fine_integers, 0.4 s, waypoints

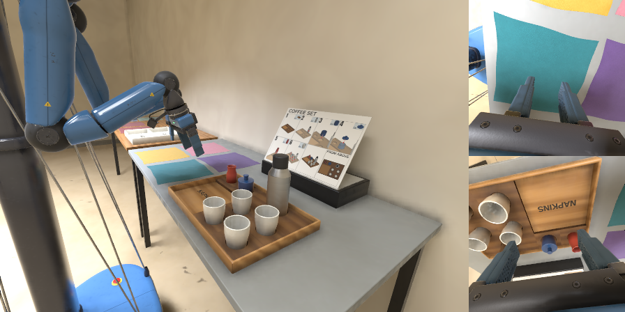R 372 -224 1028, 34 0 -94, 0 100 0, 94. L 469 225 968, 0 0 -100, 100 0 0, 40. Base. Camera 84 -920 1233, 53 80 -30, 84 -55 2
37216,-22441,102848,-40,27936,-48,9389,46923,22482,96783,22224,22202,24,3998,0,0,0

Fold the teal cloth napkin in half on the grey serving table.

37273,-22543,102801,-1,27866,16,9389,47006,22426,96763,22214,22224,-59,3998,-1517,5248,17
